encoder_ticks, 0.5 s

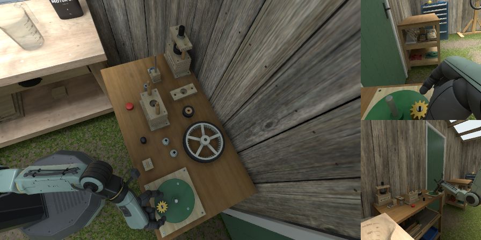R joints 24 10 96 -37 -65 101, 610 -349 863, 64 -21 -74, -30 -95 1, 38, tips 20 17 149, 20 95 150, 8 53 89, -13 49 80. Torso joints 641. Camera 634 -290 1563, 25 29 -92, 89 -44 11
2319,2157,3144,1629,1310,3202,38,20,17,149,20,95,150,8,53,89,-13,49,80,641

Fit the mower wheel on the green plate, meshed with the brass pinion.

2279,2224,3182,1713,1271,3070,38,20,17,149,20,95,150,8,52,89,-13,49,80,641
